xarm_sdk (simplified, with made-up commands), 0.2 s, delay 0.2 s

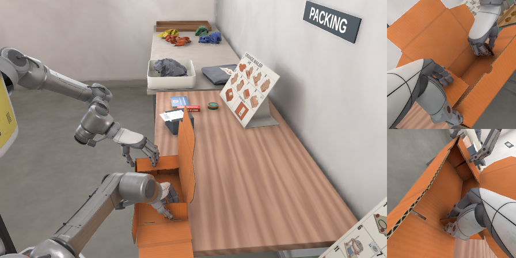R 626 -113 24, 39 -8 -92, 13 99 -3, 0, tips 17 43 134, 24 55 135, 6 55 133, -11 55 130. L 529 82 85, 27 0 -96, -93 26 -26, 74, tips 11 -6 134, 24 -96 135, 6 -96 135, -11 -97 132. Base. Camera 635 -819 756, 8 86 -51, 100 -8 1
right.set_servo_cartesian([626.3, -112.8, 24.3, -178.1, 23.4, 173.1])
right.set_gripper_position(0)
right.move_thumb(17.3, 42.5, 133.6)
right.move_index(24.3, 54.8, 135.1)
right.move_middle(6.5, 55.2, 132.8)
right.move_ring(-11.2, 55.4, 129.6)
left.set_servo_cartesian([529.0, 82.1, 84.8, -164.9, 4.2, -104.6])
left.set_gripper_position(611)
left.move_thumb(11.2, -5.6, 134.3)
left.move_index(23.8, -96.3, 135.3)
left.move_middle(5.8, -96.3, 134.9)
left.move_ring(-11.1, -97.1, 131.7)
base.move(0.0, 0.0, 0.0)

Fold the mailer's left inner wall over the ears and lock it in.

right.set_servo_cartesian([622.3, -115.1, 0.1, -177.5, 21.9, 173.3])
right.set_gripper_position(1)
right.move_thumb(23.3, 85.3, 109.5)
right.move_index(18.7, 31.0, 122.3)
right.move_middle(5.7, 46.3, 128.5)
right.move_ring(-11.1, 52.9, 128.5)
left.set_servo_cartesian([535.4, 92.9, 79.6, -169.0, 4.2, -117.6])
left.set_gripper_position(743)
left.move_thumb(10.7, -0.3, 133.6)
left.move_index(26.1, -103.6, 135.3)
left.move_middle(7.4, -103.3, 135.4)
left.move_ring(-11.2, -100.6, 131.8)
